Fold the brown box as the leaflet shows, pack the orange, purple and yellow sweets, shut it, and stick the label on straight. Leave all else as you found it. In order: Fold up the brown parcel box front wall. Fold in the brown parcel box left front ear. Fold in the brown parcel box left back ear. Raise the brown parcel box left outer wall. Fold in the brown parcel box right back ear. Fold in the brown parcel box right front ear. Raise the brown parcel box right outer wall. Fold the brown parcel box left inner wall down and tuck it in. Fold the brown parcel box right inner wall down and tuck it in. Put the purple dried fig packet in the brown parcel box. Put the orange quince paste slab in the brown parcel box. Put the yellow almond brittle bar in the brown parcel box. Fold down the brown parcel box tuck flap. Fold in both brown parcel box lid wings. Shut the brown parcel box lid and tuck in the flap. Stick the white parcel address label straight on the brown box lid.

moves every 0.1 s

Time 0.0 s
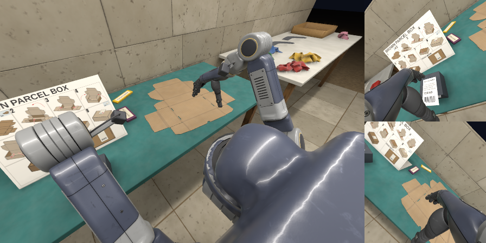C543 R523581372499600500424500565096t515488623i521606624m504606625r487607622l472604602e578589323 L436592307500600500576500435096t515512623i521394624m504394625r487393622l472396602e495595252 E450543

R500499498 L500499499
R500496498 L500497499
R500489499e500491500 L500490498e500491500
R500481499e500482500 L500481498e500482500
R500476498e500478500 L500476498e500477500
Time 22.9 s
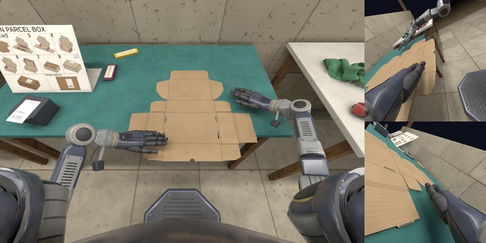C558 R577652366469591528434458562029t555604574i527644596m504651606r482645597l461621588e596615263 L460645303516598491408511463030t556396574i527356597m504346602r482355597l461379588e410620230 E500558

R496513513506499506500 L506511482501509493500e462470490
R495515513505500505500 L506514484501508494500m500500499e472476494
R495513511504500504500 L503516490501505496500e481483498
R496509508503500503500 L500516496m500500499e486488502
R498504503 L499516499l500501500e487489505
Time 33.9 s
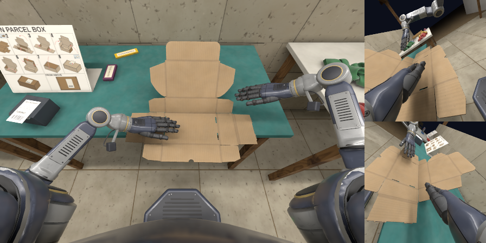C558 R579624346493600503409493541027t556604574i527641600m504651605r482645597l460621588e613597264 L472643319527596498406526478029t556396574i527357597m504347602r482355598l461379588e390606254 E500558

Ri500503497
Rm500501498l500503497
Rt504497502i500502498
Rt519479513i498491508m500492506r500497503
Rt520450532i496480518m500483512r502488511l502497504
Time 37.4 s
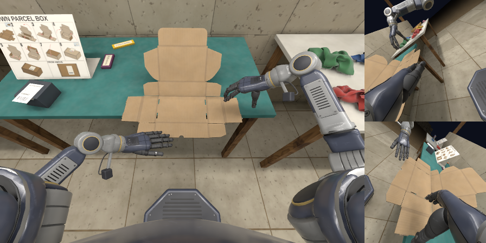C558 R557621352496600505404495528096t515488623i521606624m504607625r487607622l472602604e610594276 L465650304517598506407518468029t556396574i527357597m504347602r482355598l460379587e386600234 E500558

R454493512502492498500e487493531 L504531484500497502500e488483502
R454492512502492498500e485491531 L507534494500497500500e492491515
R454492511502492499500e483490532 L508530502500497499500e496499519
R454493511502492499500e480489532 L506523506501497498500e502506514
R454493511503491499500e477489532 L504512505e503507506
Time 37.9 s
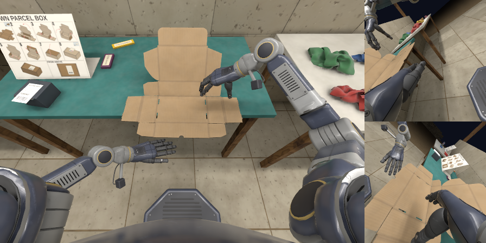C558 R532617358499600507401498512096t515488623i521606624m504607625r487607622l472602604e602589293 L468665303518598507409519463029t556396574i527357597m504347602r482355598l460378587e383596239 E500558

R455493511503492498500e475489530 Ll500498497e502503502
R459499510502493499500e474492526
R464508508502494499500e476497519
R472522505e481506510 Ll499498498
R480533502501498500500e485514502
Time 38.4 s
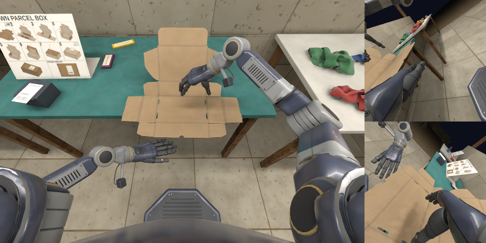C558 R514620363501599510400500502096t515488623i521606624m504607625r487607622l472602604e589586305 L469665303518598508409519463029t556396574i527357597m504347602r482355598l461378587e384597239 E500558

R488539500e489517497
R493538499 Ll500498498
R497533499
R500527499 L500500501
R501521499 L502498507
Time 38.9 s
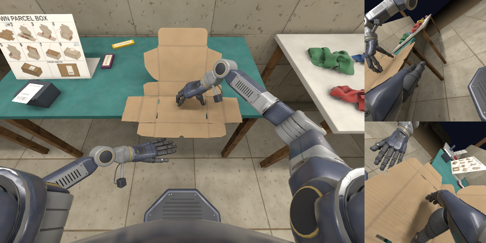C558 R510641363500599510400500501096t515488623i521606624m504607625r487607622l472602604e584595302 L468665304518598508409519463029t556396574i527357597m504347602r482355598l460376585e384597239 E500558

R500517499 L504496513500499500500
R500513499 L505493517
R501509499 L505489519500499500500l499500500
L504480516500498500500
R501508498m502497501 L504473511500498500500e501503504
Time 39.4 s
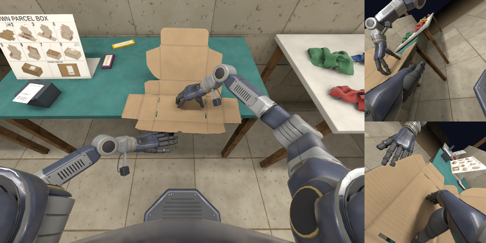C558 R509644364498599512400498502096t515488623i521606624m502609624r487607622l472602604e584598301 L470661312518598508410519461029t556396574i527357597m504347602r482355598l460377585e385599246 E500558

Rm502497502 L503470508500498501500e501503502
L503470506500497502500
Rt501501500m503497502 L502471508499497503500
Rm503496502 L502472512499497503500l500499498
Ri501500500 L502474518499496503500l499498497
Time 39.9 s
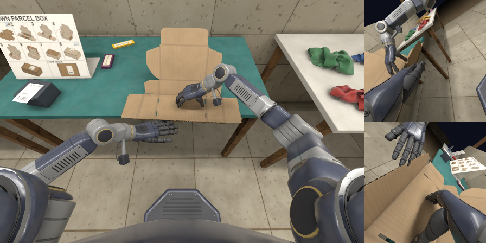C558 R509644364498599512400498502096t515487622i521606624m502608625r487607622l472602604e584598301 L471644317513599506412514455029t556396574i527357597m504347602r482355598l463380590e384598251 E500558

Rm504496502 L502477522499496504500l498498495
Rm504495502 L501481525498498506500l496496494
R502508497t501502501i501500500 L500484528496499508500l495496493
Rm504494502 L499488530495501511500l494495491
L499492530494502513500l494496493
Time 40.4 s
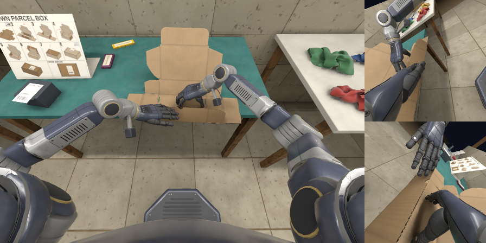C558 R509644365498599512400498502096t515487623i521605624m503608625r487607622l472602604e584598301 L471636331497600499411497455029t556396574i527357597m504347602r484356598l460378584e386592273 E500558

Rm505494502 L499496526495502511500r500499499l494495492
Rm505494502 L500500519497502507500r497499499l500497498
Rt501502500m505493502 L500501511498501504500r496497496l502501504
Lr495499498l503503506
Rt501503500i500502499
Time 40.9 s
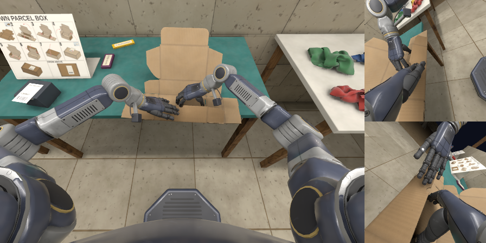C558 R509644365498599512400497502096t515487622i522605625m504608625r487607622l472602604e584598301 L471636337488599494410487458029t556396574i527357597m504347602r486355598l459376583e390587286 E500558

Rm504492502 Lr494500499
Rt501504501 L499501501500499500500r493499497
Rt501505502m504491502 L499501497501499499500e497499496
Rt501506502i500503499 L498501489502498496500r493498496
Rm504490502 L498502480503496492500r494498496
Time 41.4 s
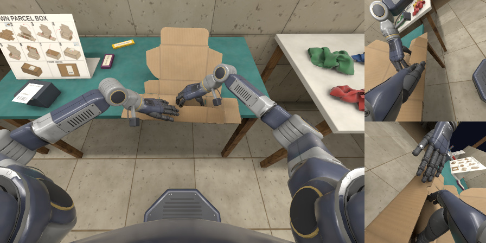C558 R509644364498599512400498502096t515488623i521605624m504608625r487607622l472602603e584598301 L471636334493600497410492456029t556396574i527357597m504347602r481356599l460377585e388587282 E500558

Rt501505501 L499506472505495488500r495498495
L498508468506496488500r497498495
Ri499500500 L492505469505498491500r498497493e491512446
Rm503490502 L484501472502501495500r499496492l500501501
Ri500499501m503489502 L477497476500503499500r503497496
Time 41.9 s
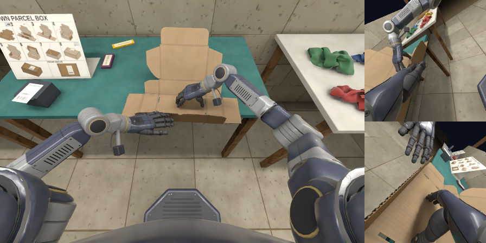C558 R509644365498599512400498502096t515489623i521607624m504608625r487607622l472602603e584598301 L466637319509599505412511454029t556396574i527357597m504347602r478353593l460378585e383595254 E500558

L472493480499504501500r504501503l500500501
L468489485499504501500r504501503
Rt500503500m503489502 L467486489499504501500r502503504
L467485491499505502500
Rm503488502 L469487492498505502500l500499499
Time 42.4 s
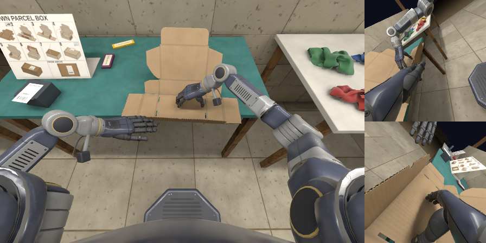C558 R509644365498599512400498502096t515489622i521606624m504608625r487607622l472603603e584598301 L451632312508600505409509460029t556396574i527357597m504347602r482354597l460377586e379587239 E500558

Rt501504501 L474489493498504502500r500501501
L481492495499503501500l500499498
Rm503488502 L491496498
hold
Ll500499499
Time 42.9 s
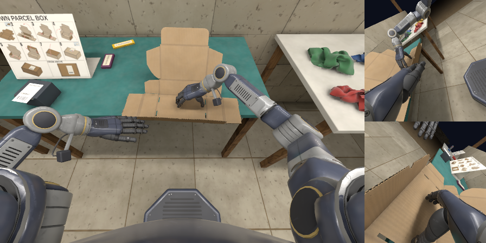C558 R509644365498599512400498502096t515488622i521606624m504607625r487607622l472603603e584598301 L442628310507600503407508464029t556396574i527357597m504347602r482355598l461378587e378584234 E500558

hold
hold
Rm503488502 Ll499499498
L502500500
hold
Ll500499499
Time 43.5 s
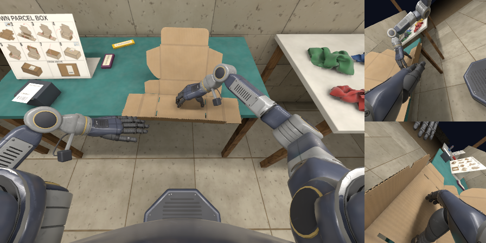C558 R509644365498599512400498502096t515488622i521606624m504607625r487607622l472603603e584598301 L442628310507600503407507464029t556396574i527357597m504347602r482355598l460378586e378584235 E500558

hold
Ll500498498
Ll500498498
hold
hold
Lt500502503i500504504m500507507r500501502
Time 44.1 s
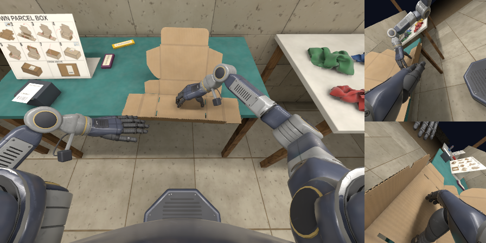C558 R509644365498599512400498502096t515488622i521606624m504607625r487607622l472603603e584598301 L442628310507600503407507464029t556396574i527357597m504347602r482355598l460376584e378584235 E500558

Lt499509510i501512511m500554525r501522517l500508508
Rm502487502 Lt493515516i502525520m501601504r505578519l506548521
Rm502487503 Lt483520516i502528519m501601461r507604481l515582499
Lt479517511m501562442r506581444l517576465
Lt484509503i500511506m500517455r503533443l517539450
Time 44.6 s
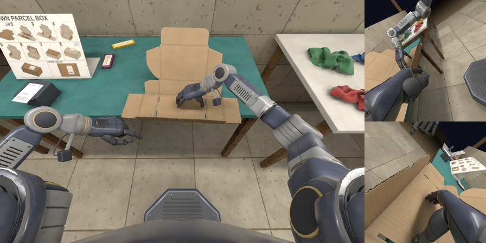C558 R509644364498599512400498502096t515489622i521606624m504606625r487607622l472604603e584598301 L442628310507600503407507464000t540416593i529386619m505459582r489460589l472456588e378584235 E500558

Lt493503498i500504502m500501483r501503471l508506470
Lt499503501m500499493l499500489
Lt500503503r500500498l499500498
Lt500503503r500500498l500500498
Rm503488502 L501500501t500502501e499498502
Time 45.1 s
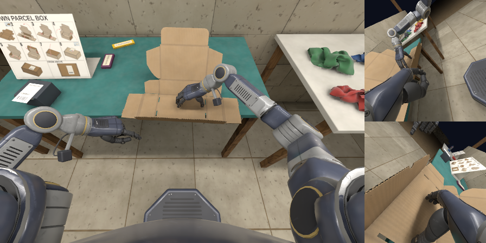C558 R509644364498599512400497502096t515489622i521606624m504606626r487607622l472604603e584598301 L442628310507600503407507464000t533422595i529390621m505460564r490463559l478463555e378584235 E500558

L500503507501502497500e500503503
L499506513502505492500
Rm503488501 L497509519503507488500
L497511524504509486500
L497513527504509485500
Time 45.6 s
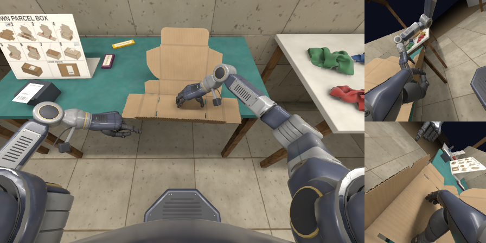C558 R509644364498599512400498502096t515489622i521606624m504606625r487607622l472604603e584598301 L442633320526596506407527476000t533422595i529390621m505460564r490463558l478463555e381592240 E500558

L497513527504509485500
L496514526503509486500
L496516526503508488500e509511534
Rm502489502 L496519525502505493500e507505532
L495519525501502497500e506502529
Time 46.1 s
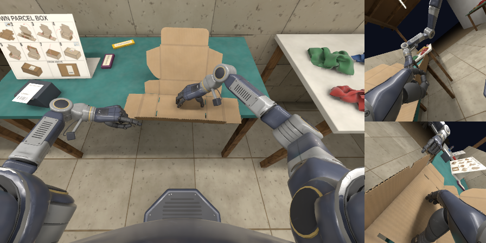C558 R509644364498599512400498502096t515489622i521606624m504605625r487607622l472604603e584598301 L440640333546588505412547490000t533422595i529390621m505460564r490463558l478463555e386600256 E500558

Rm502490502 L495509527e505498529
L497498530e503492530
L504491531
L511491531
Rm502491503 L519495527
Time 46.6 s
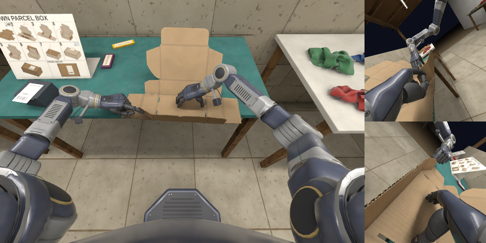C558 R509644364498599512400498502096t515489623i521606624m504605625r487607622l472604603e584598301 L442640350547588505412547491000t533422595i530392622m505460564r490463558l478463555e389597273 E500558

L526501523
L530508516i499498499e511501517
L532512508i498498499
L532512497
L531510488
